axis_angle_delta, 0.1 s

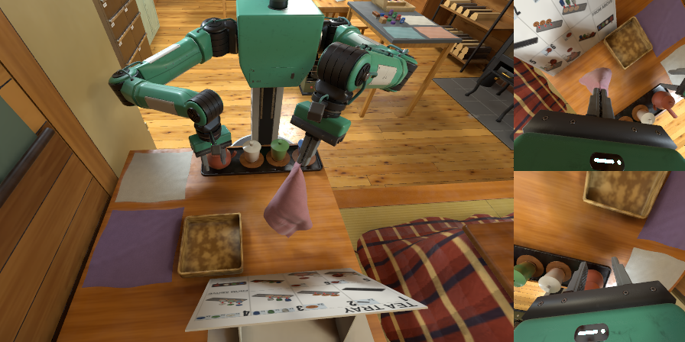R 598 -258 175, 0 0 -100, 42 -91 -1, 46. L 741 -28 329, 21 -22 -95, -72 -69 1, 2. Base. Camera 1104 -180 725, -64 7 -76, 9 100 2

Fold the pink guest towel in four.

right rotation: 0.20 -0.98 -0.04 0.1
left position: 1.2 -2.1 0.7; rotation: -0.58 -0.74 0.34 2.3; gripper: 0.4
